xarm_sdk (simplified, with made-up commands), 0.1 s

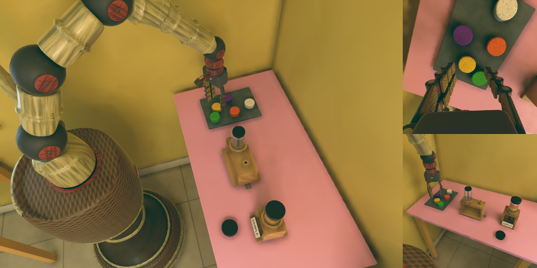R 614 160 85, -1 -1 -100, 36 -93 1, 60. Base. Camera 369 -556 1035, 11 52 -85, 93 -34 -9
arm.set_servo_cartesian([613.8, 159.9, 85.4, 179.5, 0.7, 21.3])
arm.set_gripper_position(386)
base.move(0.0, 0.0, 0.0)

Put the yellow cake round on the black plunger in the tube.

arm.set_servo_cartesian([614.3, 167.2, 74.4, 179.9, 0.4, 23.1])
base.move(0.1, 0.1, 0.0)
